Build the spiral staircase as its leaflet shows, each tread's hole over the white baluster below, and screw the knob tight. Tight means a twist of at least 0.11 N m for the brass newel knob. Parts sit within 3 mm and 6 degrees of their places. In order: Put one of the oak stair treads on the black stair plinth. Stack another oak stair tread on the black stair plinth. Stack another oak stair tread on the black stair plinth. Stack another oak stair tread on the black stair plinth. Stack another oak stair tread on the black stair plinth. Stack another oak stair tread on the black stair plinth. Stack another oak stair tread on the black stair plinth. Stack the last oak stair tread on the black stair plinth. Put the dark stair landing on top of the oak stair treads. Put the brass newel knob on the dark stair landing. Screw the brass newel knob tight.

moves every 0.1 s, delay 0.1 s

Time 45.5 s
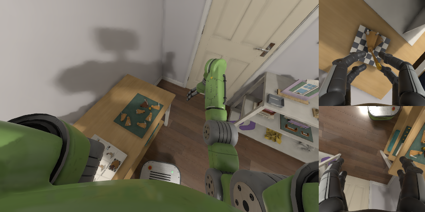C558 R566648359500600500401500517126t518426647i518574647m482574647r482426647e556603284 L334677269518598492510490401027t518522646i518479646m482479646r482521646e399619262

L507449506501505499500
L518461517502512499500
L530476528503519499500
L538491535503523500500
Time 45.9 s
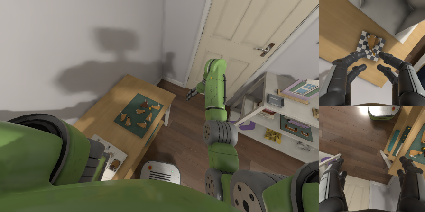C558 R566648359500600500401500517126t518426647i518574647m482574647r482426647e556603285 L337659273516598492501492400027t518522646i518479646m482479646r482521646e402612264

L540500538504526500500
L540506538504526500500
L539509538503526500500
L539513537503526501500
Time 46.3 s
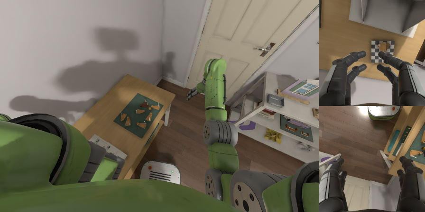C558 R565648359500600500401500517126t518426647i518574647m482574647r482426647e556603284 L355659290511599492462496408027t518522646i518479646m482479646r482521646e419615268

L539515536503525501500
L540516535503525500500
L540515535502525500500
L540516534502525501500
